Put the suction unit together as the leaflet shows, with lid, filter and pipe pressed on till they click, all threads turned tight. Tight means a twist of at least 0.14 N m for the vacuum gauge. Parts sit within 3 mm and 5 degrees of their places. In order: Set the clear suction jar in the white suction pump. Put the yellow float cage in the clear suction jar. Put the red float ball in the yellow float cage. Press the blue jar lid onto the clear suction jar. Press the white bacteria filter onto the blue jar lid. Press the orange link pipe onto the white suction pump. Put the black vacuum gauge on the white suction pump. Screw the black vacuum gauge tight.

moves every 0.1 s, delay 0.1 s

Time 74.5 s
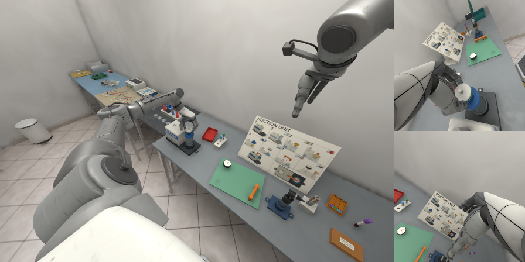C541 R578548342500600500565500576104t509490633i525612635m507613635r489613631e616513255 L485635417499600496402500521040t514479634i526422635m507424634r489453560e416571354

Lt506450479
Lt506450479
Lt506450479
Lt506450479
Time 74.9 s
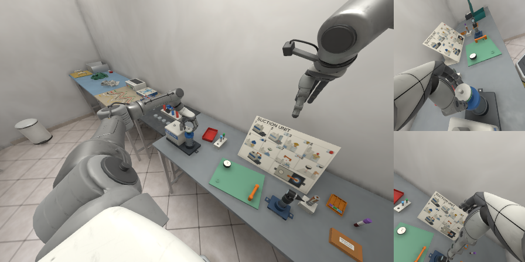C541 R578548342500600500565500576104t509490633i525612635m507613635r489613631e616513255 L485635417499600496402500520040t514479634i526422635m507424634r489453560e416571354

Lt505456484i498523494m499520493
Lt502480496i499510498m500509497
Lt500501500i499500500m500501500
Li499499500m500499500
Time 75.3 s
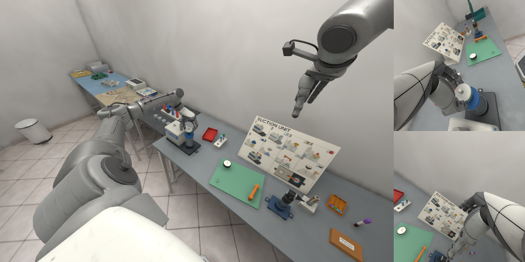C541 R578548342500600500565500576104t509490633i525612635m507613635r489613631e616513255 L485635418499600496402500520042t513481634i526421635m507424635r489453560e416571354

hold
Lt500499500i500499500m500499500
Lt500501500i500498500m500498500
Lt499505499i500494500m500494500r500501502
Lt499507499i500489500m500489500r500502506
Lt499504500i500493500m500491500r500503507
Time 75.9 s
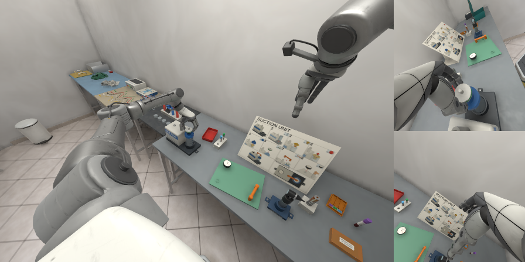C541 R578549342500600500565500576104t509490633i525612635m507613635r489613631e616513255 L485635418499600496402500521051t513484634i526416635m507419635r489454561e416571354

Lt500500501i500497500m500496500r500502507
Li500502500m500501500r500501505
Lt500498500i500503500
L500498498r500500502
